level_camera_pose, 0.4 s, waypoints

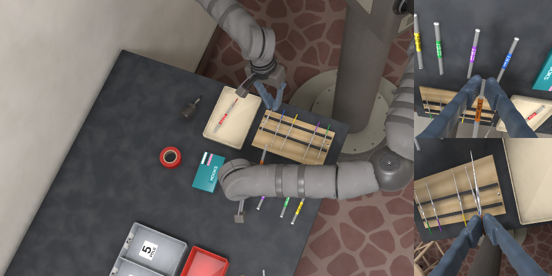R -24 1560 710, 11 97 -22, -86 21 47, 1. L -80 1567 492, 11 95 29, -93 0 38, 5. Camera 2447, -13 92 36, 99 13 0
R494890428511597478414521547001 L480892373511595529407500538005

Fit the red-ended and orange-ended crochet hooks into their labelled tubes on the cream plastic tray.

R496876423552582475439556556000 L480892373512595529407500538003
